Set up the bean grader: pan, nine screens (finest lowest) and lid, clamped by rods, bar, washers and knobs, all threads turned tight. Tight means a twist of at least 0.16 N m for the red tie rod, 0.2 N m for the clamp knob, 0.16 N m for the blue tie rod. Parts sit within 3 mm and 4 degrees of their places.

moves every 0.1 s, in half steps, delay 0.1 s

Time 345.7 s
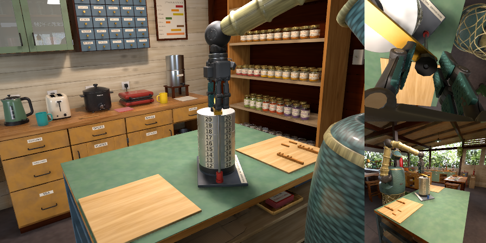C516 R527548483499600500539500408041e621453417

R499500498502418499500e545508569
R503500501500402500500
R503500501498398501500
R497500499500398500500e548526591
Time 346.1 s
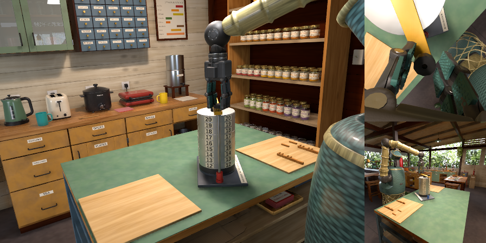C516 R527548483500600500584500446041e629455429

R497500497500400500500
R500500500500400500500
R500500500500400500500e534538586
R499500498500400500500
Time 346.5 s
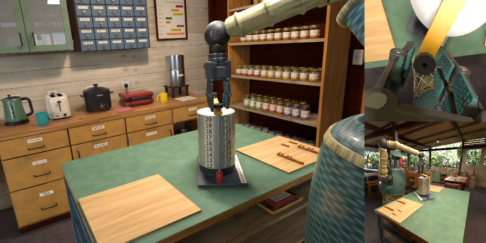C516 R527548483500600501598500521041e638461448

R500502500498400501500
R499500498500398500500e520546576
R499500498500398500500
R500502500500400500500e513548568
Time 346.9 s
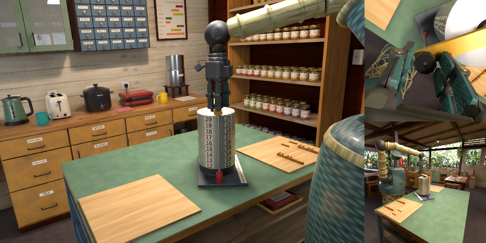C516 R527548483500600500555500583041e644470465

R500502500500400500500
R499500498500400500500e506550561
R499500498500398500500
R498500501500398500500e502552554
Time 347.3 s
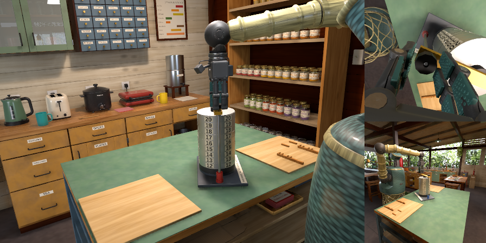C516 R527548483500600500482500598041e647481479

R499500498500400500500
R499500498500400500500e497550547
R499500498500398500500
R500502500500398500500e493550541
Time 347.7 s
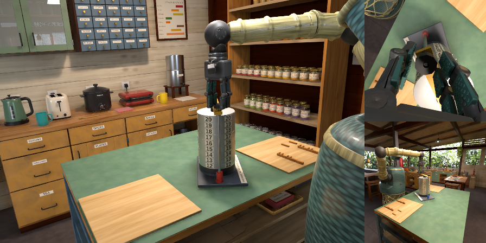C516 R527548483500600500419499558041e647492490

R500502500500400500500
R499500498500400500500e492548537
R499498498500400500500
R498500501500400500500e488548532
